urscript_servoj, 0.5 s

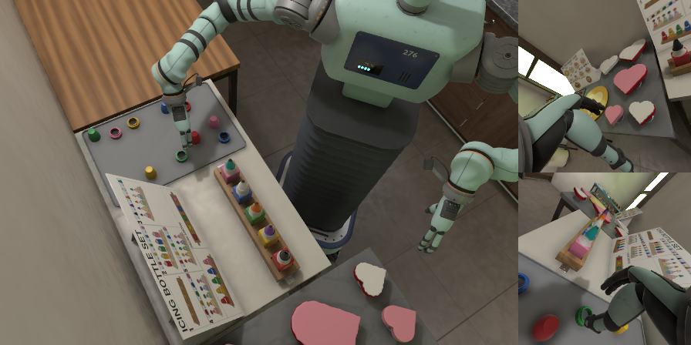R joints -29 47 25 111 101 -76 -25, 260 -466 107, 1 1 -100, 85 52 1, 48, tips 13 9 104, 17 69 105, 4 69 105. L joints 71 78 -80 143 67 -87 117, 374 209 245, 0 0 -100, -100 0 0, 81, tips 13 10 103, 18 -89 104, 3 -90 105. Torso joints 344. Base. Camera 800 -135 1137, -44 -8 -90, -31 95 7
servoj([-0.5111, 0.8131, 0.4330, 1.9319, 1.7623, -1.3187, -0.4288]) # right
rq_move(104) # right
set_thumb([0.013, 0.009, 0.104]) # right
set_index([0.017, 0.069, 0.105]) # right
set_middle([0.004, 0.069, 0.105]) # right
servoj([1.2448, 1.3689, -1.3944, 2.4920, 1.1769, -1.5191, 2.0373]) # left
rq_move(0) # left
set_thumb([0.013, 0.010, 0.103]) # left
set_index([0.018, -0.089, 0.104]) # left
set_middle([0.003, -0.090, 0.105]) # left
set_torso([0.344])
set_base([0.000, 0.000, 0.0000])

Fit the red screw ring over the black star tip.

servoj([-0.6304, 0.8030, 0.5524, 1.6683, 2.1121, -1.5537, -0.9775]) # right
rq_move(105) # right
set_index([0.017, 0.070, 0.105]) # right
servoj([1.2454, 1.3692, -1.3942, 2.4923, 1.1779, -1.5199, 2.0375]) # left
set_base([0.000, 0.000, 0.0004])
